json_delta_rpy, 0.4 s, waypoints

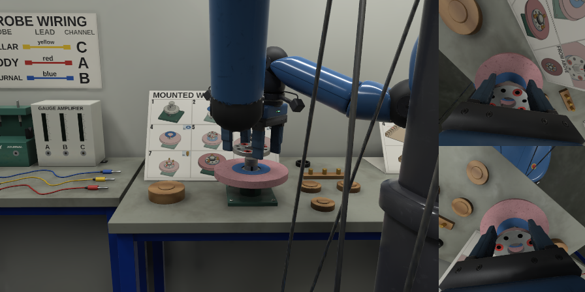R 401 55 141, 2 2 -100, -59 81 1, 67. L 483 115 143, -2 -3 -100, 59 -81 1, 65. Base. Camera -420 346 379, 95 -19 -25, -20 -98 1

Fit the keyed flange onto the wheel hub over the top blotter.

{"right": {"position": {"x": 5.0, "y": 3.6, "z": 3.1}, "rotation": {"roll": 0.8, "pitch": -1.1, "yaw": -0.4}, "grip": 0.70}, "left": {"position": {"x": -5.5, "y": -4.2, "z": -1.4}, "rotation": {"roll": -0.9, "pitch": 1.1, "yaw": -0.6}, "grip": 0.68}, "base": {"forward": 0.1, "left": 0.0, "turn_left": 0.0}}
